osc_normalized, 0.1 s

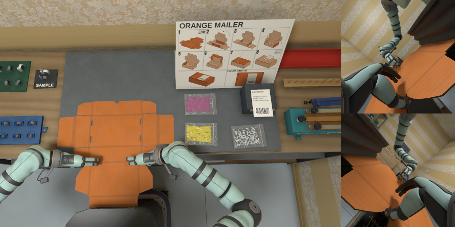R 344 -81 830, 0 37 -93, -1 93 37, 45, tips 15 12 104, 18 69 106, 4 69 105. L 345 106 828, 1 -42 -91, 0 91 -42, 48, tips 13 -9 104, 18 -70 105, 4 -69 105. Base. Camera 256 -209 1808, 28 0 -96, -2 -100 0

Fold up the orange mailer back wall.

[-0.003, 0.002, -0.001, -0.001, 0.006, 0.006, -0.16, -0.010, -0.008, 0.000, 0.000, 0.000, 0.000, 0.000, 0.000, 0.000, 0.000, 0.004, -0.002, -0.001, 0.000, -0.005, -0.18, 0.000, 0.000, 0.000, 0.000, 0.000, 0.000, 0.000, 0.000, 0.000, 0.000, 0.000, 0.000]
